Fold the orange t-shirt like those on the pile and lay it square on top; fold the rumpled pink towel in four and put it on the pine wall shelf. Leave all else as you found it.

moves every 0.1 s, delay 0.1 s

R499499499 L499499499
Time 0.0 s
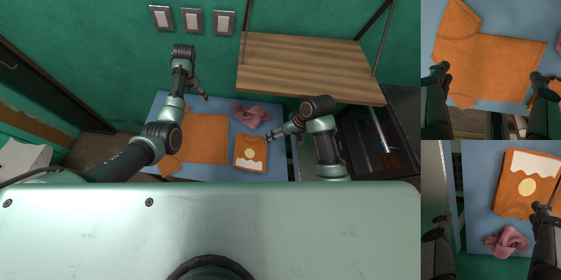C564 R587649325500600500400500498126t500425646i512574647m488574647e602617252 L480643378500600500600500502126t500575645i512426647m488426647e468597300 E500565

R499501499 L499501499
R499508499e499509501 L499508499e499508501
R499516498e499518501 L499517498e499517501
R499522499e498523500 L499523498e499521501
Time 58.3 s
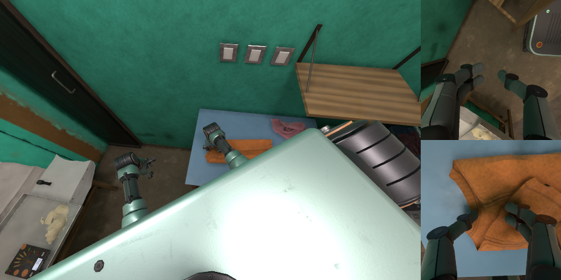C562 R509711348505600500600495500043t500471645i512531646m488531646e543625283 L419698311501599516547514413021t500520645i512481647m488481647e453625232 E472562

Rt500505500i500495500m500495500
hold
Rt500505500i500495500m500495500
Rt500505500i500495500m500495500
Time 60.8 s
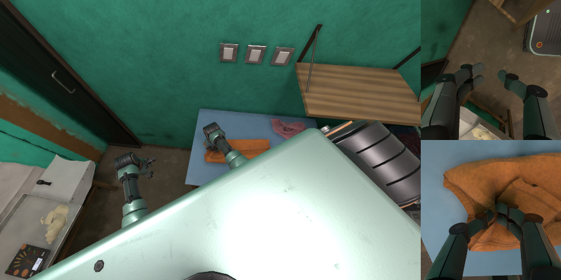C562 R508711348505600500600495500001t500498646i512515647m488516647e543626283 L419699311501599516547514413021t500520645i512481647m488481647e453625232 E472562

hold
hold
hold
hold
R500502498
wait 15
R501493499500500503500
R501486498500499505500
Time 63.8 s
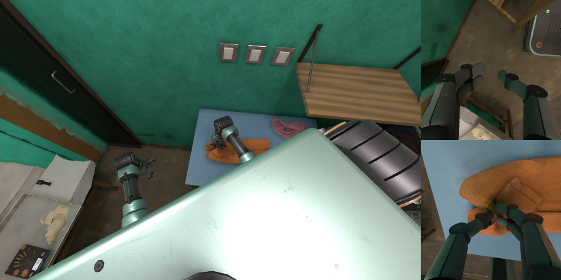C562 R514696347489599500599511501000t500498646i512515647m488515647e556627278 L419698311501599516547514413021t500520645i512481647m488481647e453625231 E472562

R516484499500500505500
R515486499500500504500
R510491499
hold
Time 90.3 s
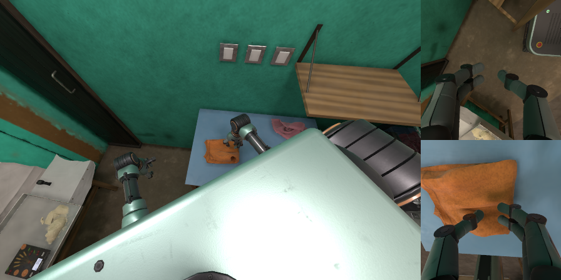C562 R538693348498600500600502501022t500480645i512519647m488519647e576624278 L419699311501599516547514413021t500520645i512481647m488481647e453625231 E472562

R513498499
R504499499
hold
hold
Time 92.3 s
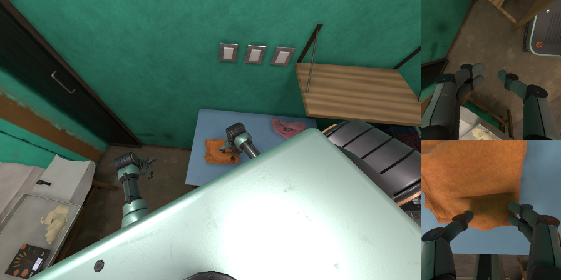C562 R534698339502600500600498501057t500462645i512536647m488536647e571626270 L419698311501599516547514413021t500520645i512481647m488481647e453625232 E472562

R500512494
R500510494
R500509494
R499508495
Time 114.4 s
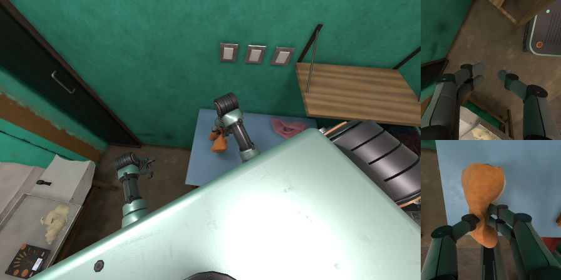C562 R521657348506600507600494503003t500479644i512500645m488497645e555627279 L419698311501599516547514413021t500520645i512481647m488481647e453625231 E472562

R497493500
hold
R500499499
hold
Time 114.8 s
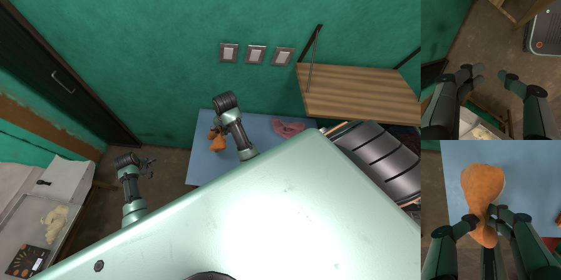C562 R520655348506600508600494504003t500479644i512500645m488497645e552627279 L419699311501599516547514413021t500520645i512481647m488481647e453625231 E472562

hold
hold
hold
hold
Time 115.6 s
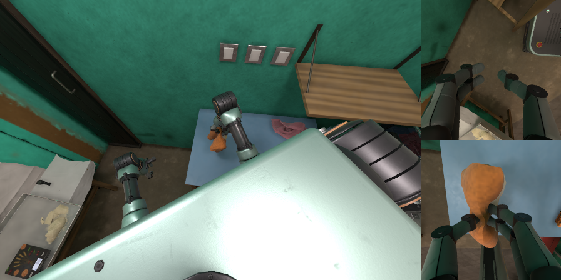C562 R520655348505600508600494504003t500479644i512500645m488497645e552627279 L419699311501599516547514413021t500520645i512481647m488481647e453625231 E472562

hold
hold
hold
R500499501500495499500
R500499503500490499500
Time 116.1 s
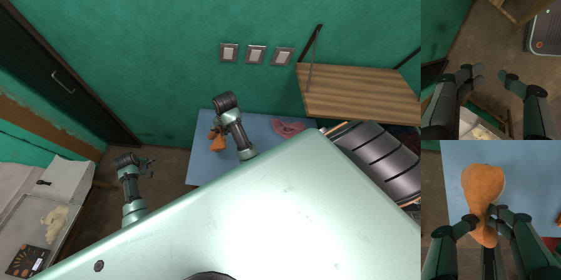C562 R520655348506600508600494504003t500479644i512500645m488497645e552627279 L419698311501599516547514413021t500520645i512481647m488481647e453625231 E472562

R500498504500488499500
R500498504499489499500
R500499504499489498500
R500499505500489498500
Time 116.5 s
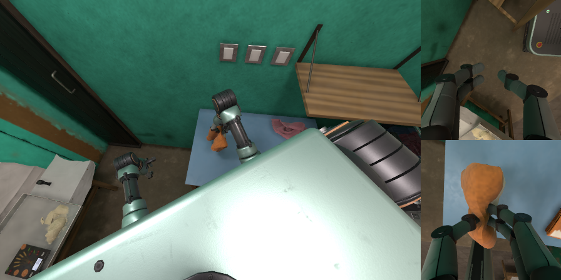C562 R520655350506599508597492521003t500479644i512500645m488497645e552627281 L419698311501599516547514413021t500520645i512481647m488481647e453625231 E472562

R499499505500488499500
R500498504500487499500
R500498504500487499500
R500499505500487498500
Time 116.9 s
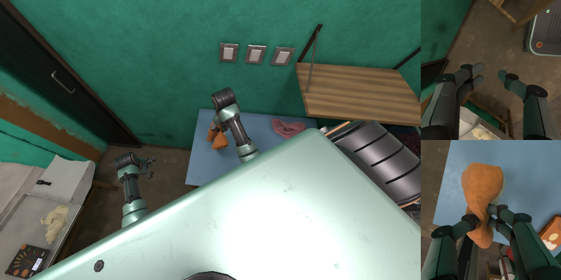C562 R520655353507599509592490539003t500479644i512500645m488497645e552626283 L419698311501599516547514413021t500520645i512481647m488481647e453625231 E472562

R500499506500486498500
R499498506500486498500
R499498506500486498500
R499498505500485498500
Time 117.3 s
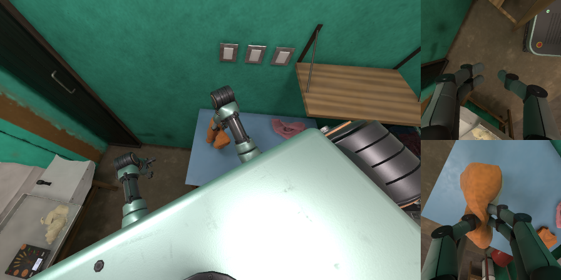C562 R519655356508599510581488557003t500479644i512499645m488497645e551626285 L419699311501599516547514413021t500520645i512481647m488481647e453625231 E472562

R499498506500484498500
R499498506501484498500
R499497506503484497500
R498497506504484496500
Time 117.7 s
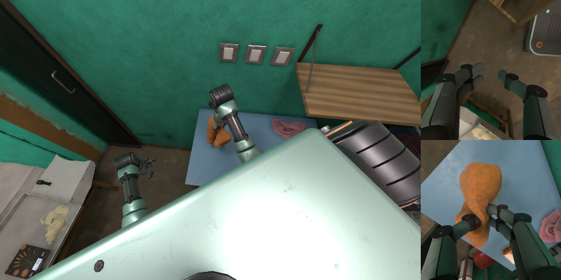C562 R519654359508599513565485574002t500479644i512499645m488497645e550626286 L419698311501599516547514413021t500520645i512481647m488481647e453625231 E472562

R497498506505483495500
R497498506505483495500
R498497504505482496500
R498497502506482497500
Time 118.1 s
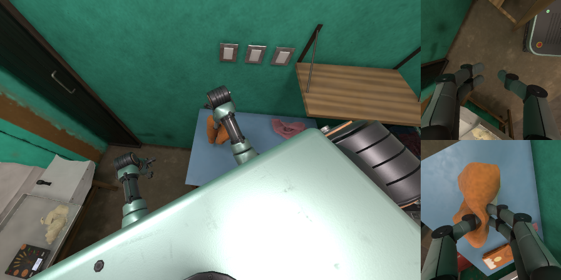C562 R518654362511597522543475587002t500479644i512499645m488497645e547626284 L419699311501599516547514413021t500520645i512481647m488481647e453625231 E472562

R498498500507483497500
R497498499507483498500
R497497498506483498500
R497497498506483499500
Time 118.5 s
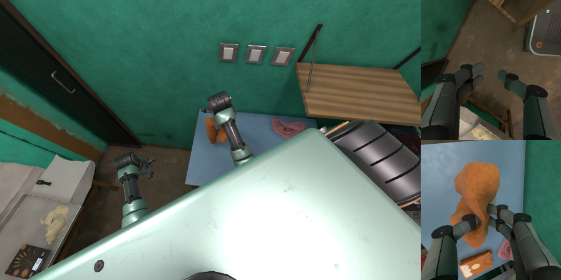C562 R516653363507594534518466592002t500479644i512499645m488497645e546627278 L419698311501599516547514413021t500520645i512481647m488481647e453625231 E472562

R496497498506483499500
R497497498507483500500
R496498497509484501500
R496498497511485501500
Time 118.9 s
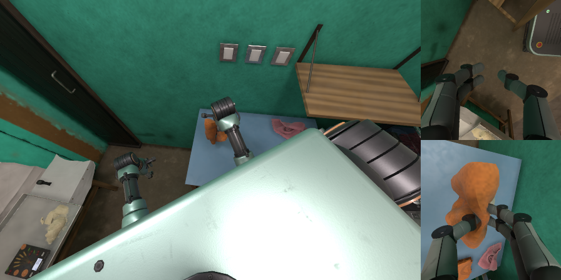C562 R514652363497590544494456590002t500479644i512499645m488497645e549627272 L419699311501599516547514413021t500520645i512481647m488481647e453625231 E472562

R496497498511485502500
R496497498511485502500
R496498498511486503500
R496498498510487504500
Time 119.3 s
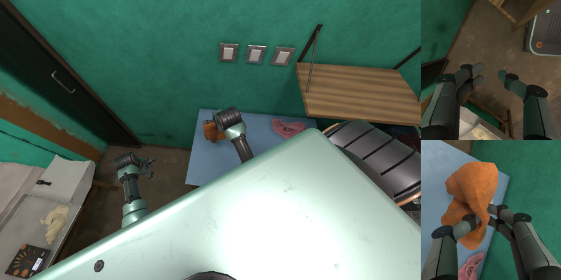C562 R512651363484581556476442578002t500479644i512499645m488497645e556627264 L419699311501599516547514413021t500520645i512481647m488481647e453625232 E472562

R496498498509487504500
R496497498509488504500t500520492
R495497498509491504500
R495498498509495504500
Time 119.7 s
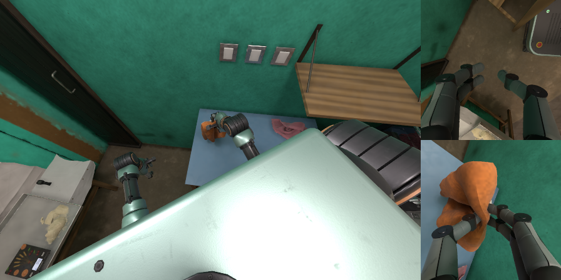C562 R509650363469572562467430564002t500480644i512500645m488497645e566626260 L419698311501599516547514413021t500520645i512481647m488481647e453625231 E472562

R494498498508497504500
R493498498508499504500t500520492
R494498498508500504500
R495498498507500504500i500484491
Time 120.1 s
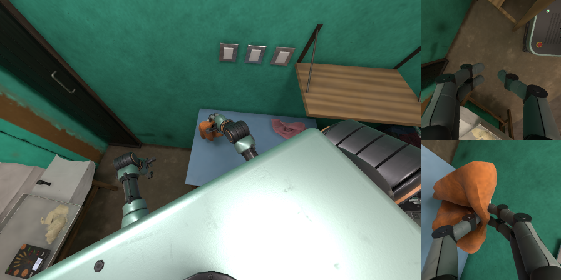C562 R506650362462562569470421554002t500480644i512500646m488497645e568625254 L419699311501599516547514413021t500520645i512481647m488481647e453625232 E472562

hold
R499499499
R500499499501500500500
hold
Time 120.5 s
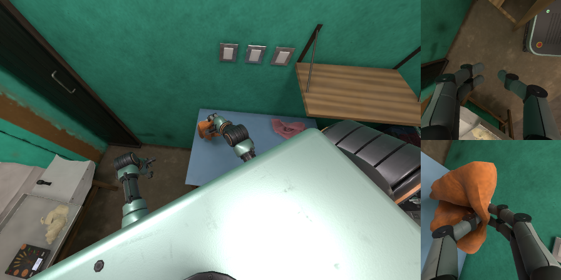C562 R505649362461557572472418550002t500480644i512500646m488497645e566624251 L419698311501599516547514413021t500520645i512481647m488481647e453625232 E472562

hold
hold
hold
hold
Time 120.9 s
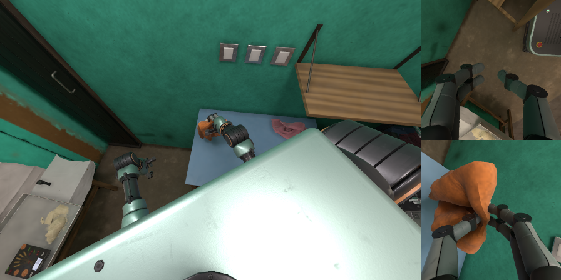C562 R505649362461557572472418550002t500480644i512500646m488497645e566624251 L419698311501599516547514413021t500520645i512481647m488481647e453625232 E472562

hold
B500497495
B499492485
B498486471
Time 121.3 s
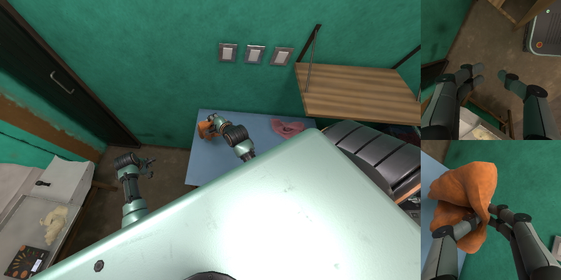C562 R506649362461557572472418550002t500480644i512500646m488497645e567624251 L419699311501599517547514413021t500520645i512481647m488481647e453625231 E472562

B496480459
B495474449
B494469439
B493465431
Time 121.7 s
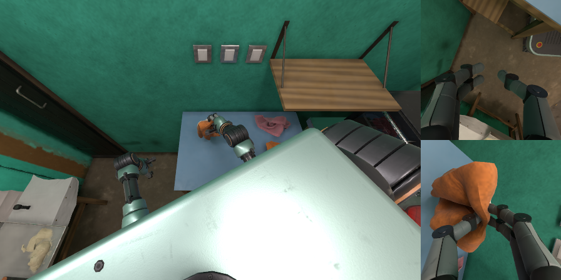C562 R506649362461557572472418550002t500480644i512500646m488498645e565624251 L419699311502599517547514413021t500520645i512481647m488481647e452625229 E472562

B493464429
B492463425
B492463425
Rt500520492 B493464428
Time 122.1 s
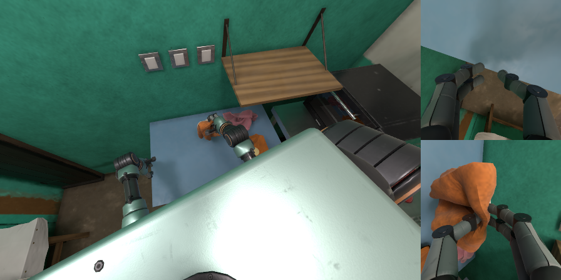C562 R505649362461557572472418550002t500480644i512500646m488498645e564624251 L419699311501599516547514413021t500520645i512481647m488481647e451625228 E472562

B493465430
B494470438
B495474447
B496479458
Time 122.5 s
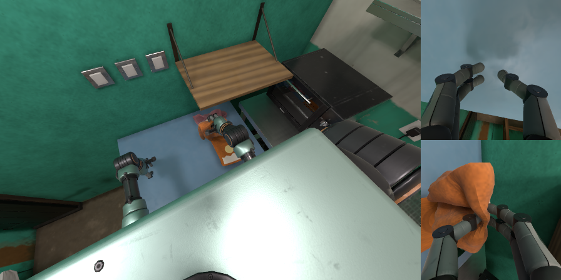C562 R505649362460557572472418550001t500480644i512500646m488497645e564624250 L418698311501599516547514413021t500520645i512481647m488481647e450625229 E472562

B497484468
R498498498 B499491481
hold
hold
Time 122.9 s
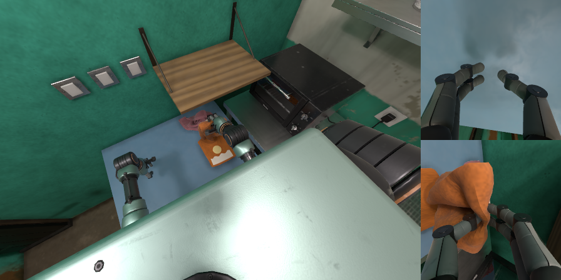C562 R505649362460557572472418550001t500481644i512500646m488497645e565624251 L418698311501599516547514413021t500520645i512481647m488481647e451625231 E472562

hold
hold
hold
hold
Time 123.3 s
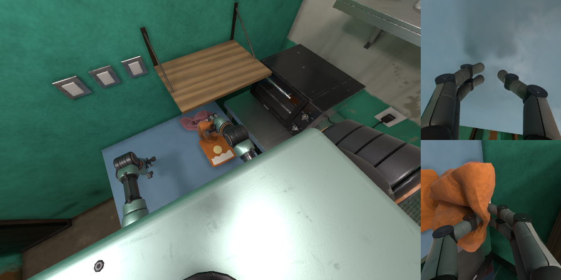C562 R506649362461557572472418550001t500481644i512500646m488497645e567624251 L419699311501599516547514413021t500520645i512481647m488481647e453625232 E472562

hold
hold
hold
hold
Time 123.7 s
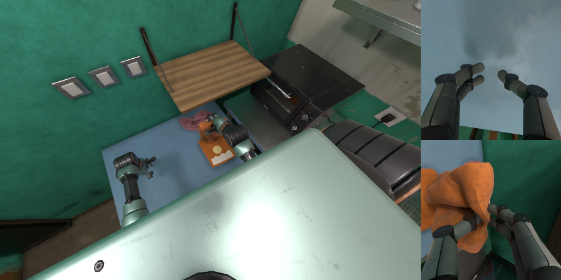C562 R505649362461557572472418550001t500481644i512500646m488497645e566624251 L419698311501599516547514413021t500520645i512481647m488481647e452625232 E472562

hold
hold
hold
E502500
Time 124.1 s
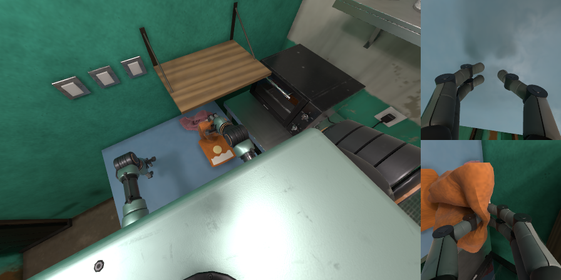C562 R505649362461557572472418550001t500481644i512500646m488497645e566624251 L419698311501599516547514413021t500520645i512481647m488481647e453625232 E472562

E519502
E545505
E566507
E567507
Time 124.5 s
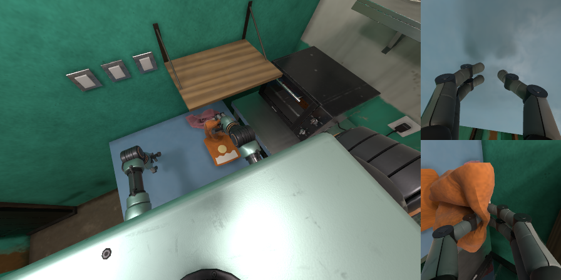C562 R519649362469557576477418552001t500481644i512500646m488497645e568624244 L427698320503599516537514408021t500520645i512481647m488481647e452625237 E478563

E548505
hold
hold
hold
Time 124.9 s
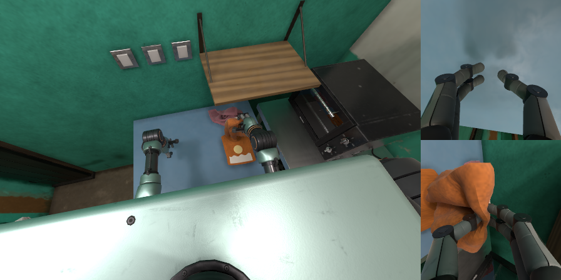C563 R543649357484557581488418556001t500481644i512500646m488497645e568624232 L445698335506599515518514403021t500520645i512481647m488481647e453625248 E490564

hold
hold
hold
hold
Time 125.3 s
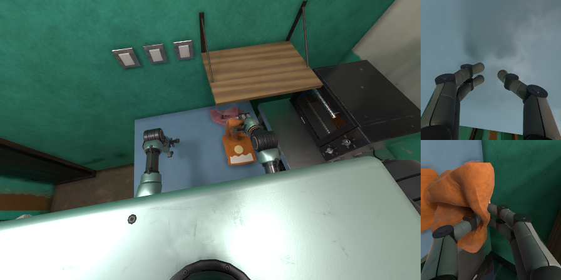C563 R544649357485557581489418556001t500481644i512500646m488497645e568624232 L446698335506599515517514403021t500520645i512481647m488481647e453625249 E490564

hold
hold
hold
hold
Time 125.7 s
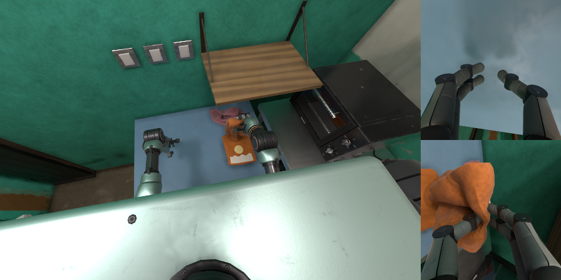C563 R544649357485557581489418556001t500481644i512500646m488497645e568624232 L446698335506599515517514403021t500520645i512481647m488481647e453625249 E490564

hold
hold
hold
hold
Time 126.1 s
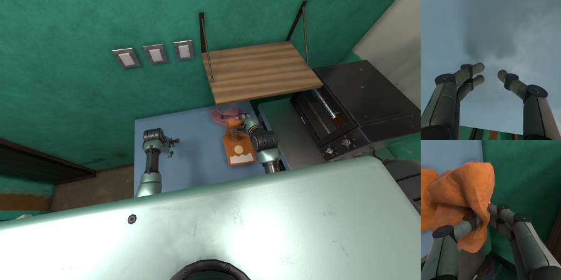C563 R544649357485557581489418556001t500481644i512500646m488497645e567624232 L446698335506599515517514403021t500520645i512481647m488481647e453625249 E490564

hold
hold
hold
hold
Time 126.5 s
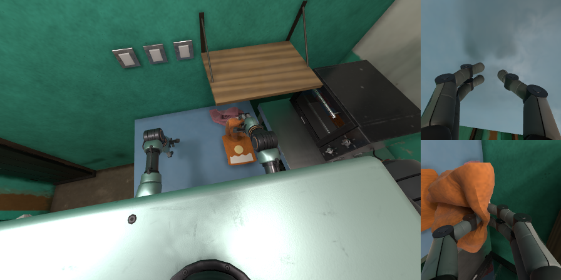C563 R544649357485557581489418556001t500481644i512500646m488497645e568624232 L446698335506599515517514403021t500520645i512481647m488481647e453625249 E490564

R500499504
R501499509
R501499511
R501499510500501500500
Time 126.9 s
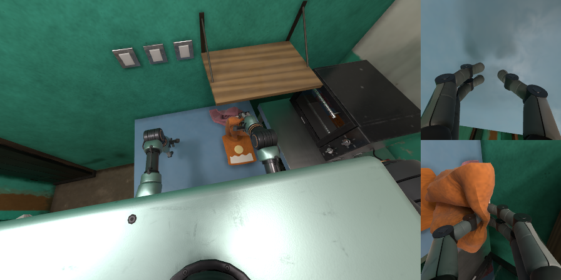C563 R544649360485557581489418556001t500481644i512500646m488497645e568625234 L446698335506599515517514403021t500520645i512481647m488481647e453625249 E490564

R501499510
R500498509
R500499509
R500499509
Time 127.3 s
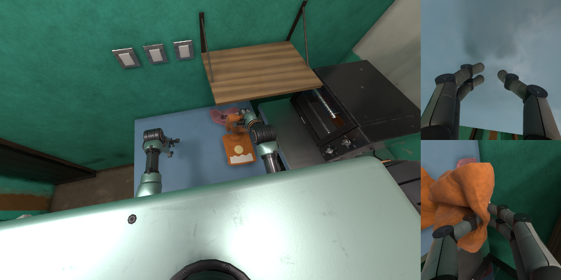C563 R544649364485557581489418556001t500481644i512500646m488497645e568626239 L446698335506599515517514403021t500520645i512481647m488481647e453625249 E490564

R500499509500501501500
R500499509
R499500509
R498501509
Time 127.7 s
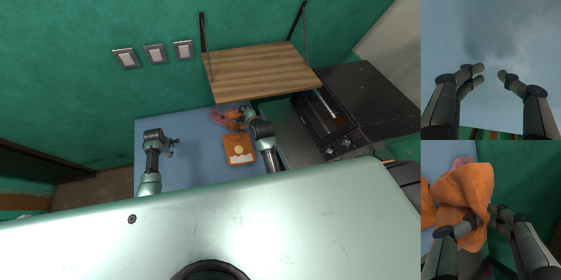C564 R544649369486557581490418556001t500481644i512500646m488497645e568626243 L446698335506599515517514403021t500520645i512481647m488481647e453625249 E490564

R498503508
R499503507
R499504504
R499505501
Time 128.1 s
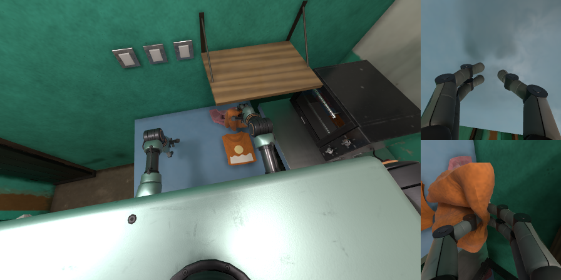C564 R543651373486557581490418556001t500481644i512500646m488497645e567627247 L446698335506599515517514403021t500520645i512481647m488481647e453625248 E490564

R500505498
R501506495
R501507492
R501507490
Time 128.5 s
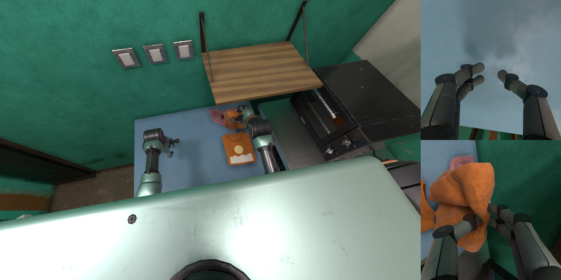C564 R544654372486557581490418556001t500481644i512500646m488497645e567627247 L446698335506599515517514403021t500520645i512481647m488481647e453625248 E490564

R502507488
R502505487
R502505485
R502505483
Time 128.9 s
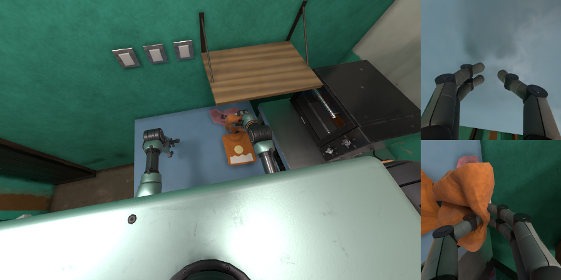C563 R544657367486557581490418556001t500481644i512500646m488497645e568626242 L446698335506599515517514403021t500520645i512481647m488481647e453625249 E490564

R503505482
R503505482
R503505483
R502505484
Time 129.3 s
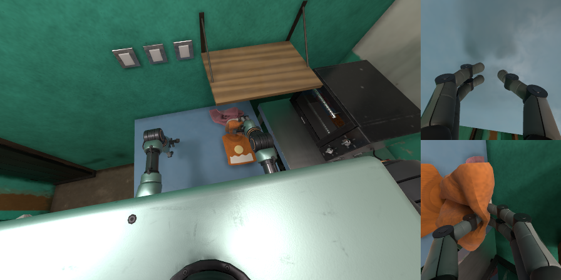C563 R546660360486557581490418556001t500481644i512500646m488497645e569625235 L446698335506599515517514403021t500520645i512481647m488481647e453625249 E490564

R502507485
R502507486
R502507487
R502508487
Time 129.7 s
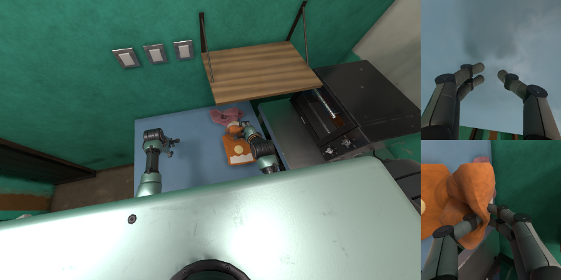C563 R547663354486557581490418556001t500481644i512500646m488497645e570623229 L446698335506599515517514403021t500520645i512481647m488481647e453625249 E490564

R502508488
R502508488
R501507489
R501507489
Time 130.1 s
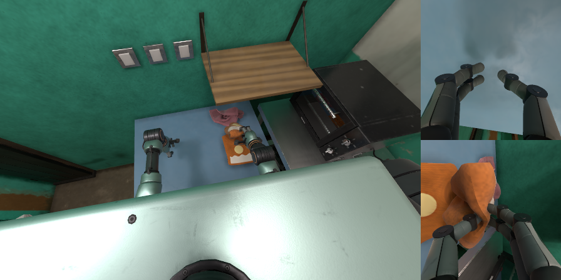C563 R548667349486557581490418556001t500481644i512500646m488497645e571621225 L446698335506599515517514403021t500520645i512481647m488481647e453625249 E490564

R501507490
R502507490
R502508491
R501507491
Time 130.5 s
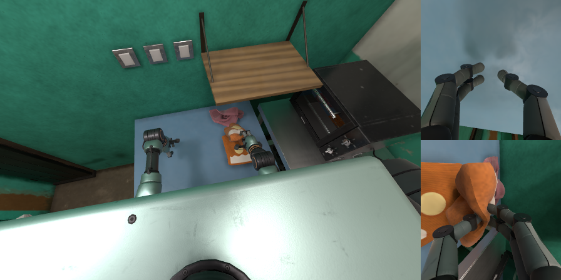C563 R548670345486557581490418556001t500481644i512500646m488497645e572620222 L446698335506599515517514403021t500520645i512481647m488481647e453625249 E490564

R500504494
hold
R500499499
hold
hold
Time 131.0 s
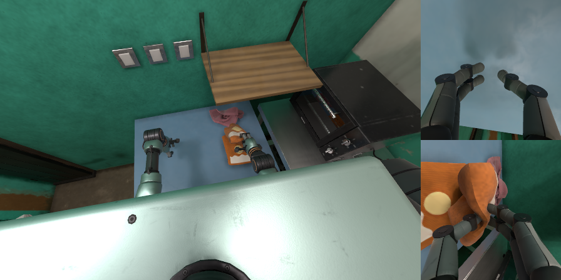C563 R548672343486557581490418556001t500481644i512500646m488497645e572619220 L446698335506599515517514403021t500520645i512481647m488481647e453625249 E490564

hold
R501499499
hold
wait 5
R500500496
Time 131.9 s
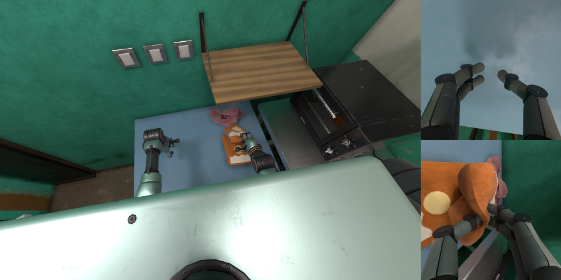C563 R549672344486557581490418556001t500481644i512500646m488497645e572619220 L446698335506599515517514403021t500520645i512481647m488481647e453625249 E490564

R501502494
R501504492
R501504492
R501504492
